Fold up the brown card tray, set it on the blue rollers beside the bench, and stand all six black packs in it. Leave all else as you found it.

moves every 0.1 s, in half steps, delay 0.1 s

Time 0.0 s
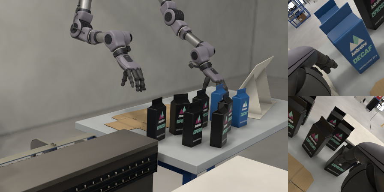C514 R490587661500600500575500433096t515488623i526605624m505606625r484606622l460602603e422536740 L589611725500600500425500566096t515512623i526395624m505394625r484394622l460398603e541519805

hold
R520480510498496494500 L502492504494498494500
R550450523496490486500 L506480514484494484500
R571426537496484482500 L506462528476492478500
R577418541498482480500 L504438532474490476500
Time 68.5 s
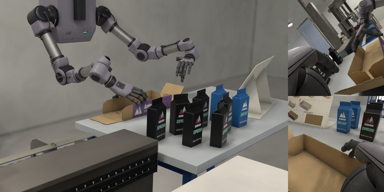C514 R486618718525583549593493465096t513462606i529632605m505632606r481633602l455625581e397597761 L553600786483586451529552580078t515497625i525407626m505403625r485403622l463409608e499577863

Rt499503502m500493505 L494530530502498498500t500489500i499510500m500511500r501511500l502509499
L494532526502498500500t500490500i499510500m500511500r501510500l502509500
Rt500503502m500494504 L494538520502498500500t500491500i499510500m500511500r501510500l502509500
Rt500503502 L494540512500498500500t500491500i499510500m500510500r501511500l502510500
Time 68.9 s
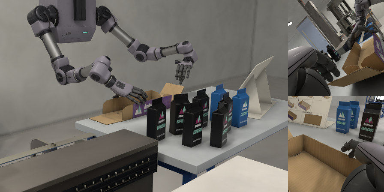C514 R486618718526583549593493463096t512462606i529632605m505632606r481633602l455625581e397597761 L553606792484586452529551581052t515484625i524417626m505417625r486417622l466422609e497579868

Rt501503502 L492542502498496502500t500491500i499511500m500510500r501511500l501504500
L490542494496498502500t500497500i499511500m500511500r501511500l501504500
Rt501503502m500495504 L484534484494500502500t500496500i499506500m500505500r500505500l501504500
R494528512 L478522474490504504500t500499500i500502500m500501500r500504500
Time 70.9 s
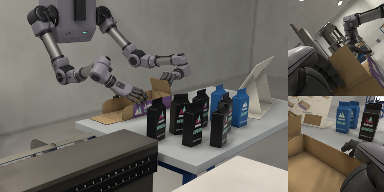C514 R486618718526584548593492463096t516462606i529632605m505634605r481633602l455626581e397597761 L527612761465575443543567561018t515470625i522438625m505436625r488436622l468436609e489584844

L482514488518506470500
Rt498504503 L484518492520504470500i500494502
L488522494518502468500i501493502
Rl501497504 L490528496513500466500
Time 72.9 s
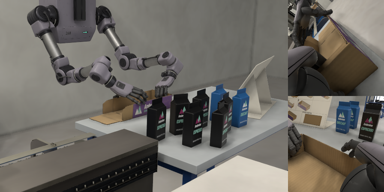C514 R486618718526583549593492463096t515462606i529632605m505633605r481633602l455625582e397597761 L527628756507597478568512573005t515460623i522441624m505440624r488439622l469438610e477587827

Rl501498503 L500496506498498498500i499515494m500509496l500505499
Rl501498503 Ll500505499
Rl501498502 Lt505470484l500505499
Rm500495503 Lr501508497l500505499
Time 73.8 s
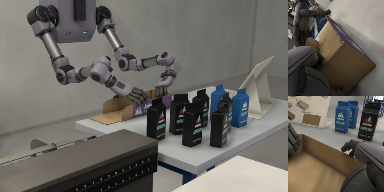C514 R487618718527583548592493461096t515462606i529632605m505633605r481633602l455625582e398597763 L527628756512595471569513571004t515459623i522441624m505440624r488440622l469438610e475590830

R502528514506512506500 L498504506466502477500
Rl501497504 L498506506466502477500
Rm500496503l501498503 L498512504474500484500
L500518504
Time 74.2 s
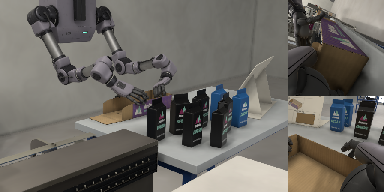C514 R488618719529584546589494455096t515462606i529632605m505632607r481633602l455625582e399597765 L528629756526583450573517566004t515459623i522441624m505440624r488440622l469437610e469597840

R496524512506504500500t498504503m500498501l501498503 L500526504492500496500
Rl501497504 L500534504t504468482r500506498l500504499
Rm500499500l501497504 L500536504
Rl501497504
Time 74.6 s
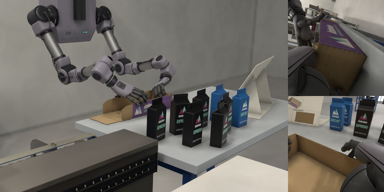C514 R488618719528584546589495455096t515462606i529632605m505631607r481633602l455626581e399597765 L528629756527581448573518566004t516460623i521442624m505441624r488440622l469437610e469597841

R496522514m500500499l501497504
Lt504471485i499513495m500508497l500503499
Rt497505503l501497504 Lt502486495i500506498m500504499r500503499l500501500
Rm500500499l501497504 Lt500501500i500499500m500499500r500499500l500500501
Rm500501500l501497505 L498534504l500499500
Rm500501500l501496505 Li500499500r500499500
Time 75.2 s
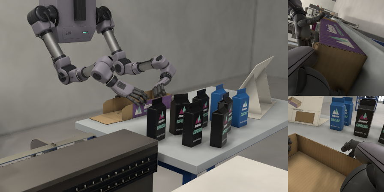C514 R488619719528584547589496455096t516462606i529632605m505632606r481633602l455625581e399597765 L528629756527581448573518566005t516460623i522441624m505440625r488439622l468436610e469597841

Rm500501500l502495506 Lt500499500m500499500r500499500l500499499
Rl502495507 L498534508i500499500m500499500r500499500l500499500
Rt496505503l502494507 Lt500499499l500499500
Rl502494508
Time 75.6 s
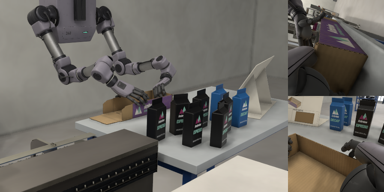C514 R488618719528584546589495454096t516462606i529632605m505633606r481633602l455624582e399597766 L528629755527580446573519566009t516463624i522439624m505438625r488437622l468435609e469597841

Rl502495506 Lm500501500
Lt500498499i500501500l500501500
Li500502500
Lt500497499i500503500
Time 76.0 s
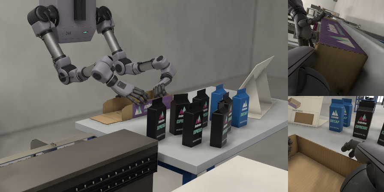C514 R488618718529584545589494454096t516462606i529632605m505633606r481633602l455624583e399597766 L528629755527580446573519566010t516463623i522439624m505439625r488437622l468435610e469597841

Rl501497503
R492522514508502500500t495505503 L494530510i500503500
R492518512508502498500l501498502 L496528510498504494500i500503499
R492514512506500496500l501498502 L498524508t500497499
R492512510504500494500 L500522508496504494500
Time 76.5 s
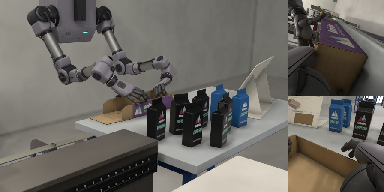C514 R488618718530584545588493454096t516462606i529632605m505633606r481633602l455624584e399597766 L528628755527580446574519565008t515463623i522441625m505439625r488437622l468435610e470597841

R494508508504502494500l501499501 L500520508496504496500t500496499i500503499
R494504506502502494500t495505503 Lt500503501i500499501m500500501r500503499l500502500
Rl500500499 Lt500505502i500497501m500503501r501506499l501505500
R496506504502500496500l500501498 Lm500504500r501506499l501506500
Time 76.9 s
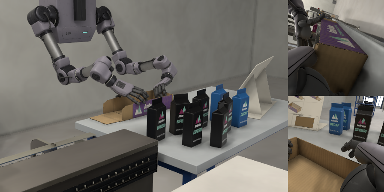C514 R488617719533583545588490454096t515463607i529632605m505633606r481633602l456622585e398598766 L529628755526580446575519564009t515463623i522440625m505439625r488438622l468436610e470596841

Rl500502497 Lt500503501m500506500r500501500l500501500
R496508504l500503497 Lt501491498i500505499m500503499r500502499l501503499
Rl500503496 Lt502476491i499513496m500506497r500504498l501504499
Rt497502501l500502497 Lt504466483i498519492m500509494r500506498
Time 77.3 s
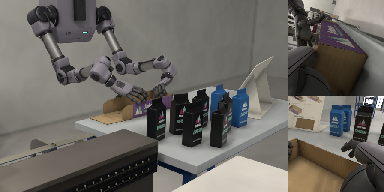C514 R488617719534582545588489454096t514464608i529632605m505633606r481633602l456623585e397598766 L529628755526579445575519563011t515466624i522439625m505442626r488440622l469438610e470596841

Rl500501498 Lt504467482i499516493m500509495l500503499
Rt497501500l500501499 Lt505466482i499517493m500510495l500503499
Rt497500500 L498524508
L498530508l500502500
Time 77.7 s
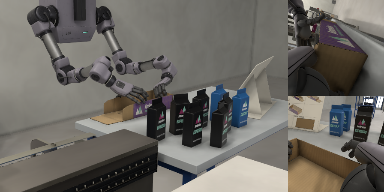C514 R488617719534582546588489454096t514464608i529632605m505633606r481633602l455625581e397598766 L529628755526580446575518564004t515462623i521444624m505443625r488441622l469439609e470596840

Rt498500500 L498534508
Rt498500500 L498538508
Rt499500500 L498540508
Rt499499499 Ll500503499
hold
Lt505471485i499515493
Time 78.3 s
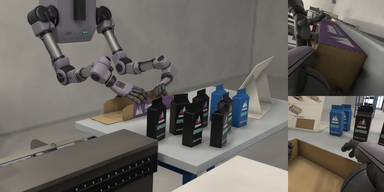C514 R488617719534582546588489454096t515463607i529632605m505633606r481633602l455625581e397598766 L529629755527580446575518564003t514461623i521443624m505443625r488441622l469438610e470596840

Lt502486494i499507497m500504498r500502499l500501500
Lt500501500i500500501m500500499r500499500l500500501
L498536508i500499500m500499500l500499500
Rt499500500 Lr500499500l500499500
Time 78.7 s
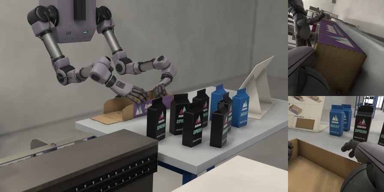C514 R488617719534582546588489454096t515462607i529632605m505633606r481633602l455625581e397598766 L529629755527580446574518564006t514463623i521442625m505441625r488440622l469438610e470596840

Lt501500500i500499499m500499500r500499500l500499500
Lt501501500i500498500m500498500r500498500l500498500
Lt501502500i500497500m500497500r500497500l499498500
Li500498500m500498500r500498500
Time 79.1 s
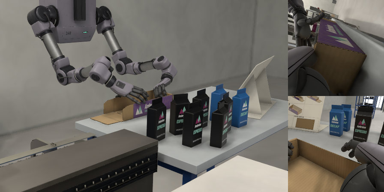C514 R488617719534582546588489454096t515462607i529632605m505633606r481633602l455625581e397598766 L529629755526580446574519564009t514465623i522441625m505440625r488439622l468436610e470596840

Li500499500
Rt499500499 Lt500501500l500501500
L498532508t500502500
Lt500502501i500499501
Rt498499499 Lt500502501m500499500
hold
Lt500501500i500499500m500499500
L498524508t500505500i500496500m500496500r500496500l499496500
Rt497499499 L498514508t500507500i501493500m500493500r499493500l499494500
